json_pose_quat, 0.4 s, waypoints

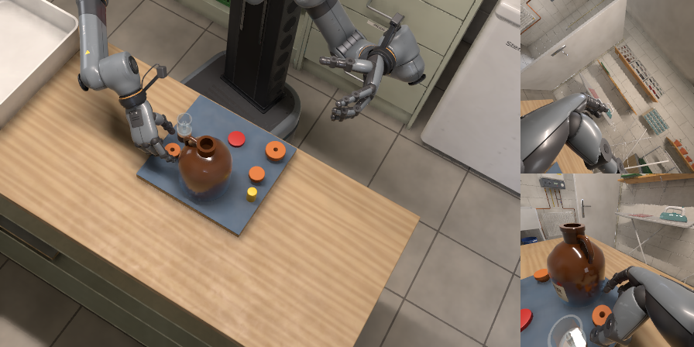R 537 249 75, -39 36 -85, 74 67 -6, 42, tips 17 7 124, 27 86 125, 6 44 75, -13 40 67. L 314 513 384, 82 -57 8, -57 -82 1, 96, tips 17 13 122, 29 -106 124, 6 -107 125, -18 -107 121. Camera 1087 875 1476, -41 -26 -88, -68 73 10
{"right": {"position": [0.537, 0.249, 0.075], "rotation": [0.262, -0.400, -0.874, -0.086], "gripper": 0.042, "thumb": [0.017, 0.007, 0.124], "index": [0.027, 0.086, 0.125], "middle": [0.006, 0.044, 0.075], "ring": [-0.013, 0.040, 0.067]}, "left": {"position": [0.314, 0.513, 0.384], "rotation": [0.222, 0.650, -0.199, 0.699], "gripper": 0.096, "thumb": [0.017, 0.013, 0.122], "index": [0.029, -0.106, 0.124], "middle": [0.006, -0.107, 0.125], "ring": [-0.018, -0.107, 0.121]}}

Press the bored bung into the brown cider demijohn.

{"right": {"position": [0.537, 0.248, 0.070], "rotation": [0.262, -0.399, -0.874, -0.086], "gripper": 0.038, "thumb": [0.017, 0.011, 0.124], "index": [0.027, 0.081, 0.125], "ring": [-0.013, 0.041, 0.067]}, "left": {"rotation": [0.222, 0.649, -0.200, 0.699]}}
